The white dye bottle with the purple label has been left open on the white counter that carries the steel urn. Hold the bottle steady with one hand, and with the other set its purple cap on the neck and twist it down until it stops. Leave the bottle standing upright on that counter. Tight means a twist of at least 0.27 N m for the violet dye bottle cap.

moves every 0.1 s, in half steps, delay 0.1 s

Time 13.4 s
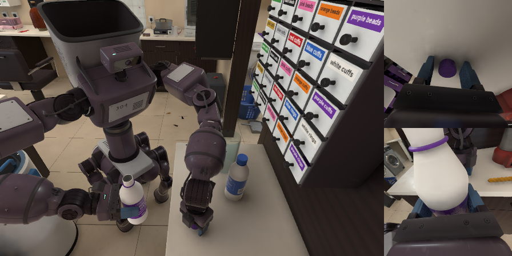C538 R460641335597513519519500402068e337599323 L509664327500600500576500435056e516597409

hold
hold
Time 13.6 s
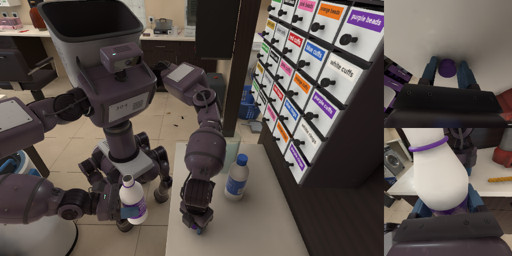C538 R460641335597513519519500402068e337599323 L509664327500600500576500435038e516597409

hold
hold
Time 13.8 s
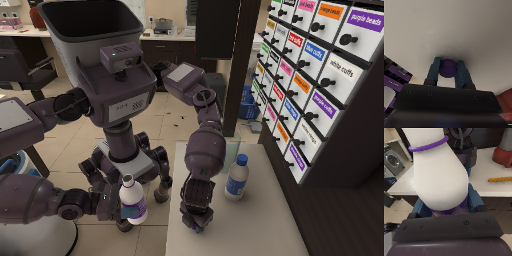C538 R460641335597513519519500402068e337599323 L509664327500600500576500435033e516598409

L500496500
L498480501
L497456499500502500500
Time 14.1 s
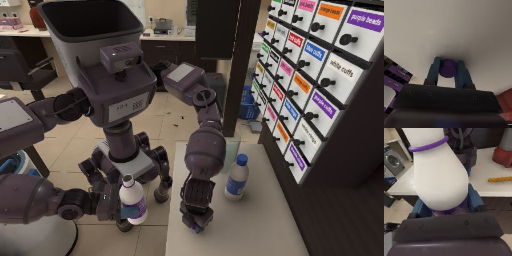C538 R460641335597513519519500402068e337599323 L509663327500600501576500435033e516597410

L491430501499508498500
L485416502500512500500
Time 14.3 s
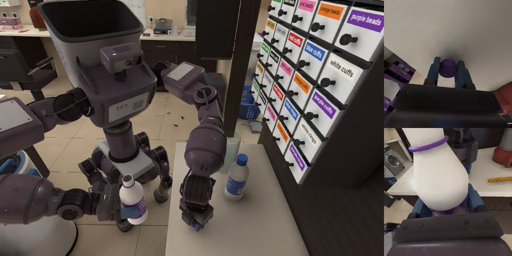C538 R460640335597513519519500402068e337598323 L508656327500600500574500433033e517593410

L474404504500514500500e497436507
L466398507500514500500
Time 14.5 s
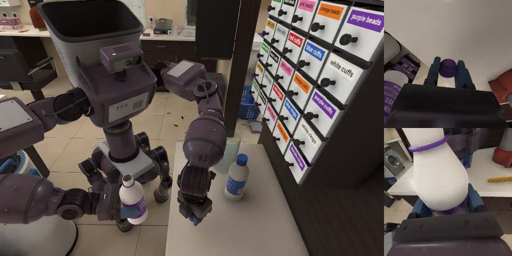C538 R460641335597513519519500402068e337599323 L506647327500600500571500430033e517586411

L458396507500514500500
L450398507501514502500
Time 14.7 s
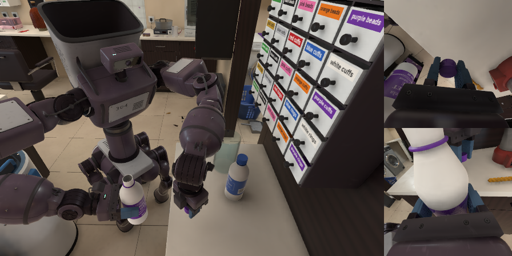C538 R460640335597513519519500402068e337599323 L502636328500600499567499426033e516579412

L446402508500516500500
L443404507500516500500
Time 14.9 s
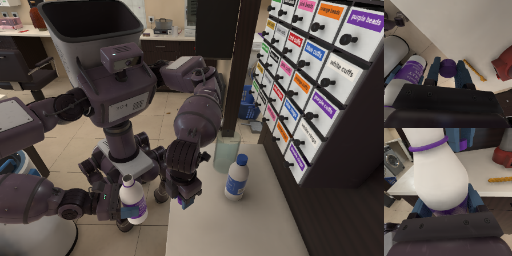C538 R460641335597513519519500402068e337599323 L496625328500600499563500422033e514574412

L444404509500514500500
L443402507500514500500
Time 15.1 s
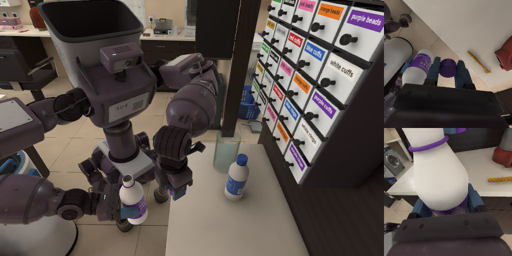C538 R460641335597513519519500402068e337599323 L490615329500600499559499419033e511568412

L446402508502516499500
L443408507502516499500
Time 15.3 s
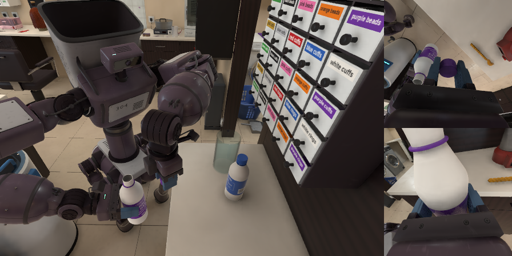C538 R460641335597513519519500402068e337599323 L484605330500600499554499416033e507563412

L426434510500514500500
L410466514500514500500
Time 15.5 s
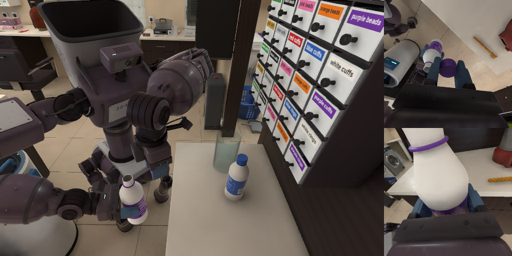C538 R460641335597513519519500402068e337599323 L477597330500600499550499413033e503560412

L408502515500514500500
L420526512501512502500
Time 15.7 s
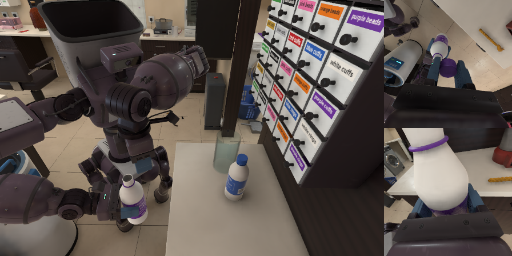C538 R460641335597513519519500402068e337599323 L469596332501600500546499411033e501559411

L444542509501510502500
L466546507500508500500
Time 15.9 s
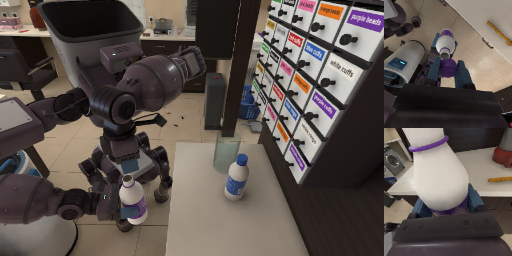C538 R460641335597513519519500402068e337599323 L461601333500600500542500409033e498560409

L483540503
L492528503
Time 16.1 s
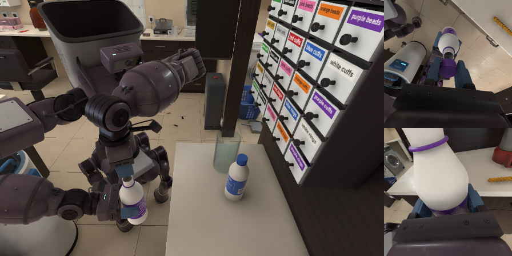C538 R460641335597513519519500402068e337599323 L458605333501600500540500408033e498561409

L498516501
L500508500
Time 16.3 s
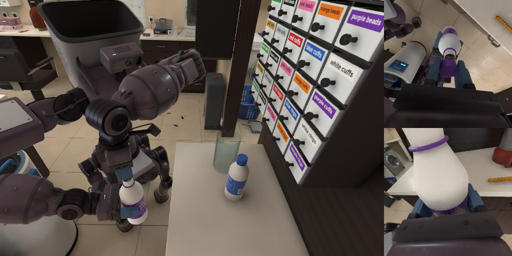C538 R460640335597513519519500402068e337598323 L458607333501600500540500408033e498562409

hold
hold
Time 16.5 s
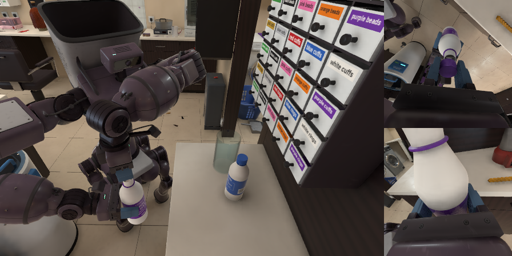C538 R460641335597513519519500402068e337599323 L458607333500600500540500408033e498562409

hold
L502502499
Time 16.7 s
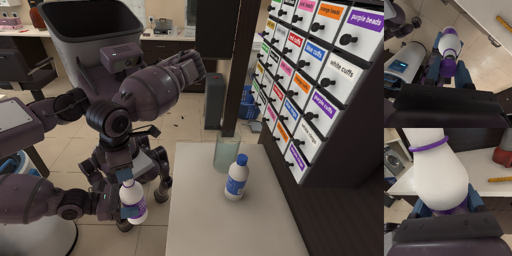C538 R460641335597513519519500402068e337599323 L458607333500600500540500408033e498562409

L505506497
L506508494
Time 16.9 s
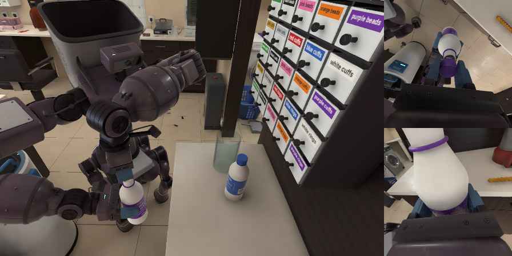C538 R460641335597513519519500402068e337599323 L459608333500600500540500408033e498562408

L504508495
L500510500500502500500
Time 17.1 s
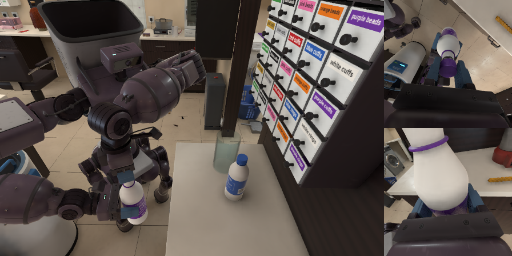C538 R460641335597513519519500402068e337599323 L459609332500600500540500408033e498563408

L498512501
L500512500
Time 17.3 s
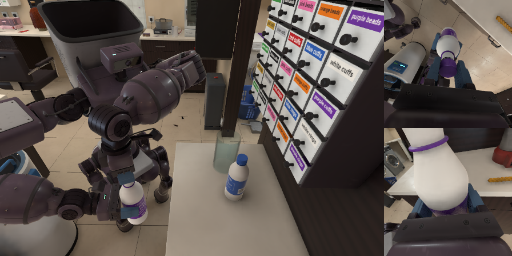C538 R460641335597513519519500402068e337599323 L459610332501600500539500408033e498563408

L500512500
L500512500
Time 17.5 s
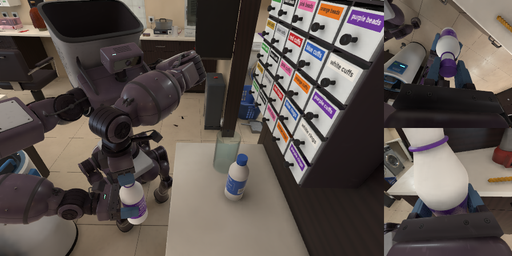C538 R460641335597513519519500402068e337599323 L459611332500600500539500408033e499564408

L500512500
L500512500
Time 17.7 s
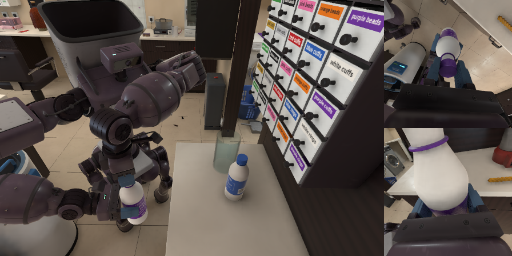C538 R460641335597513519519500402068e337599323 L459612332500600500539500408033e499565408

L500512500
L500512500
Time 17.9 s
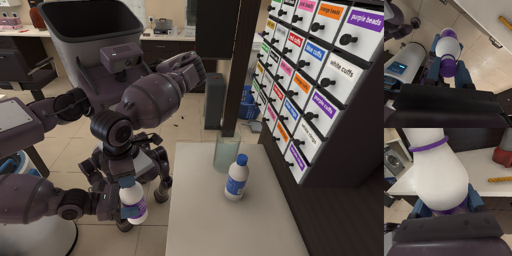C538 R460641335597513519519500402068e337599323 L459614332500600500539500408033e499565408

L500512500
L500512500
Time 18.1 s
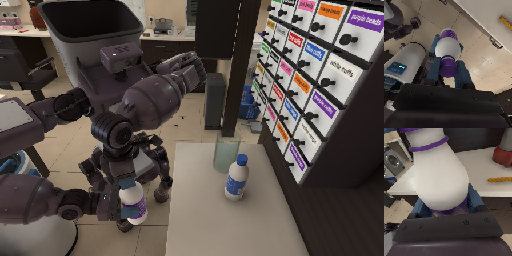C538 R460641335597513519519500402067e337599323 L459615332500600500539500408033e499566407

L501510502
R500498500500500500500 L500500500500500500500
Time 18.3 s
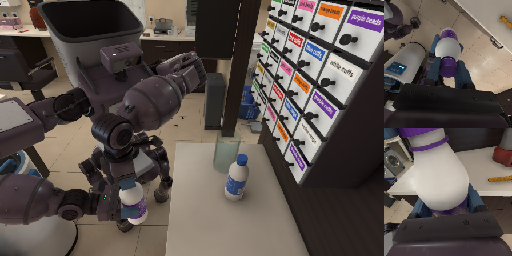C538 R460641335597514519519501402067e337599323 L459616332500600499539499408033e500566407

hold
hold
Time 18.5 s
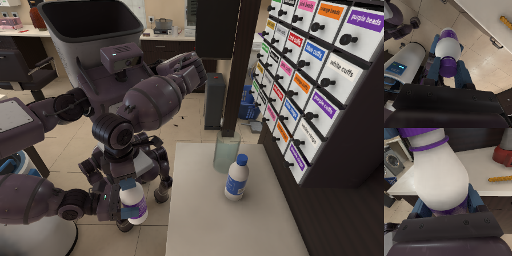C538 R461641335597514519519501402067e337599323 L459615332500600500539499408033e500566407

hold
hold
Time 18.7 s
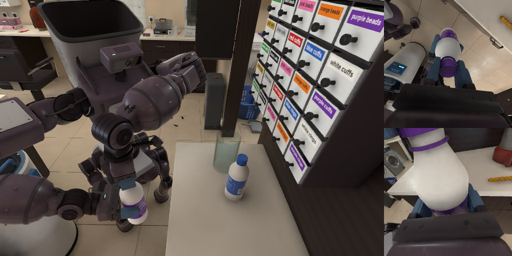C538 R460641335597514519519501402067e337599323 L459615332500600500539499408033e500566407

hold
L499500503500524500500
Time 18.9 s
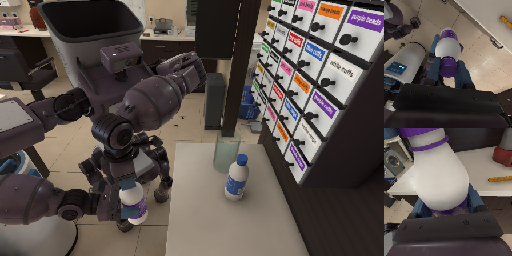C538 R460641335597514519519501402067e337599323 L459615332500600500539500408033e500566407

L499500503500552500500
L501500502501582502500
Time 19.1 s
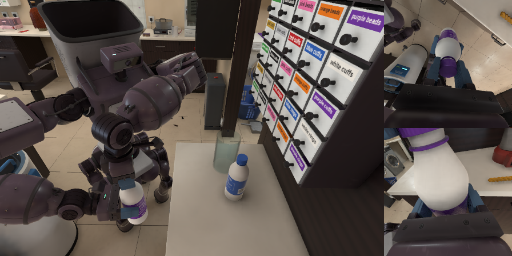C538 R460641335597514519519500402067e337599323 L459615332500600499523499403033e500567407

R500500500 L500500500501602502500
L500500500501612502500
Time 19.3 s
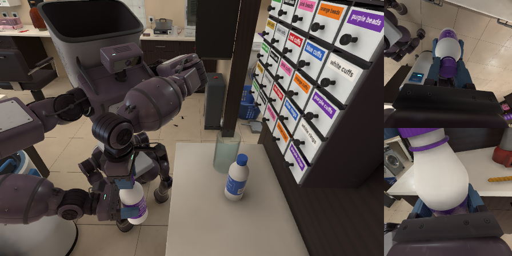C538 R460641335597514519519501402067e337599323 L459615332500600500487500401033e501569407

L498500501501616502500
L498500501499616503500
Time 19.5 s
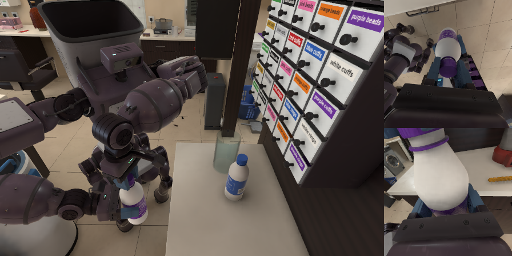C538 R460641335597514519519501402067e337599323 L459616332500600500449500414033e502571406

L500500500499616503500
L500500500499616503500
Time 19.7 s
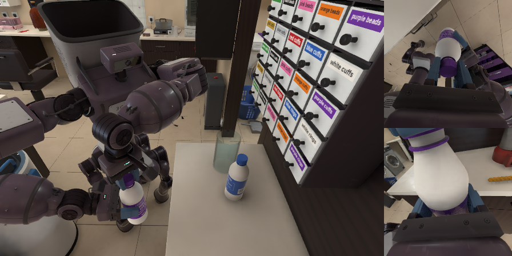C538 R460641335597514519519501402067e337599323 L459616332500600500418500442033e502573406

L500498500499616503500
L498498501499616503500
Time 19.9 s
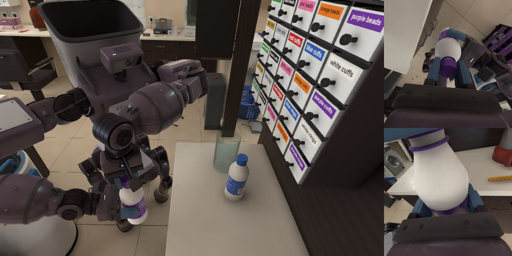C538 R460641335597514519519501402067e337599323 L459616332500600500402500480033e503575406

L498498501499614503500
L498500501501614502500
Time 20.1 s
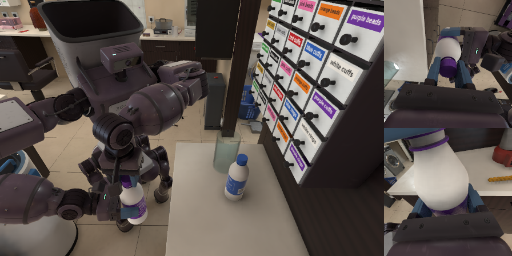C538 R460641335597514519519501402067e337598323 L459616332500600500401500511033e503575406

L500498500502616503500
L500498500502616503500
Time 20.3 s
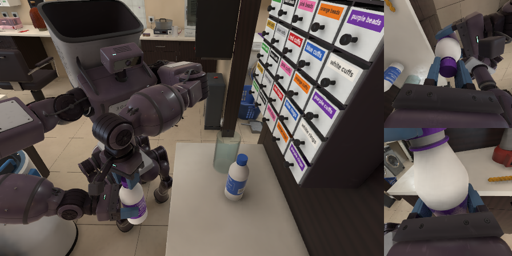C538 R460641335597513519519501402067e337598323 L459616332501600500413501550033e503577405

L500498500500616504500
L498498501501616502500
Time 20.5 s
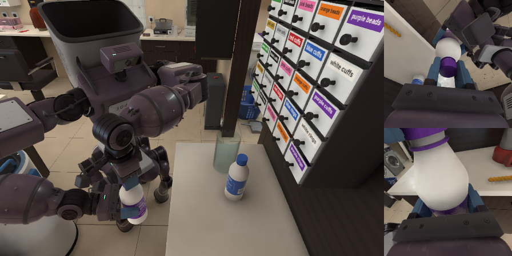C538 R460641335597514519519501402067e337599323 L459616332500600500450500586033e503579405

L498498501501616502500
L498498501502616503500
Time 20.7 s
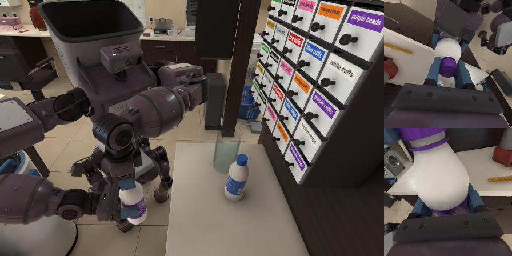C538 R460641335597513519519501402067e337599323 L459616332501600500489500599033e503580405

L500500500502614503500
L500498500501610502500
